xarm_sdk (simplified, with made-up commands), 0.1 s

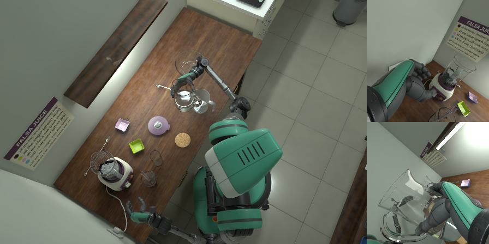R 250 -460 387, 8 100 -4, 100 -8 -3, 96, tips 13 -18 121, 21 99 125, 2 102 126, -14 104 122, -28 104 102. L 527 77 303, 29 -79 -54, -94 -34 0, 38, tips 15 -20 124, 21 -73 126, 4 -74 126, -13 -74 122, -28 -76 110. Base. Camera 237 266 1794, 1 -37 -93, -100 6 -4
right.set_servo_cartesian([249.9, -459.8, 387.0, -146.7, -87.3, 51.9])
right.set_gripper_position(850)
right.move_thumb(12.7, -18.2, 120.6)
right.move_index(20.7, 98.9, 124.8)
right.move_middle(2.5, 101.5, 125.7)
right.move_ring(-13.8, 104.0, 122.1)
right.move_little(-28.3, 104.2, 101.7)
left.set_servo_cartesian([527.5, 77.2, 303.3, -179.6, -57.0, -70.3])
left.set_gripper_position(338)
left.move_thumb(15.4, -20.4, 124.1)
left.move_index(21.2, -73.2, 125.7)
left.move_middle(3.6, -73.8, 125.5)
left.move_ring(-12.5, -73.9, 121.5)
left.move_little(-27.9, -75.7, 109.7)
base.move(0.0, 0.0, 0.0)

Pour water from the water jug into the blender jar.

right.set_servo_cartesian([285.1, -425.8, 391.0, -106.5, -86.5, 17.2])
right.set_gripper_position(785)
right.move_thumb(18.0, 37.7, 122.3)
right.move_index(20.4, 54.7, 120.8)
right.move_middle(4.5, 68.3, 122.3)
right.move_ring(-12.6, 88.3, 124.7)
left.set_servo_cartesian([527.1, 78.3, 303.6, -179.6, -57.1, -70.4])
left.move_thumb(15.4, -20.0, 124.1)
left.move_ring(-12.5, -73.5, 121.5)
left.move_little(-27.8, -75.9, 109.7)
